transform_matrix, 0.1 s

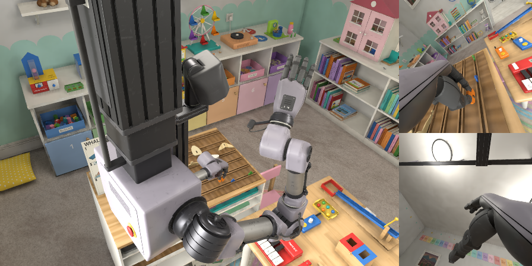R 461 -76 909, 87 49 4, -3 -3 100, 96, tips 15 -12 123, 26 105 124, 5 106 125, -16 106 122, -40 102 103. L 579 291 84, 5 0 -100, -99 -16 -4, 0, tips 13 -35 124, 21 -55 126, 5 -43 67, -11 -41 60, -27 -38 54. Base. Camera -275 -576 1388, 48 60 -64, 79 -61 2
right matrix: -0.494 -0.025 0.869 0.461 0.870 -0.028 0.493 -0.076 0.012 0.999 0.036 0.909; gripper: 0.096; thumb: 0.015 -0.012 0.123; index: 0.026 0.105 0.124; middle: 0.005 0.106 0.125; ring: -0.016 0.106 0.122; little: -0.040 0.102 0.103
left matrix: 0.162 -0.986 0.046 0.579 -0.987 -0.162 -0.005 0.291 0.012 -0.045 -0.999 0.084; gripper: 0.000; thumb: 0.013 -0.035 0.124; index: 0.021 -0.055 0.126; middle: 0.005 -0.043 0.067; ring: -0.011 -0.041 0.060; little: -0.027 -0.038 0.054
base: 0.000 0.000 0.000

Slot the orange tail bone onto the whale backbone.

right matrix: -0.493 -0.025 0.870 0.461 0.870 -0.029 0.492 -0.076 0.013 0.999 0.036 0.909
left matrix: 0.298 -0.954 0.038 0.534 -0.954 -0.299 -0.005 0.306 0.016 -0.034 -0.999 0.100; thumb: 0.016 -0.046 0.120; index: 0.020 -0.043 0.121; middle: 0.005 -0.043 0.065; ring: -0.011 -0.041 0.058; little: -0.027 -0.039 0.052
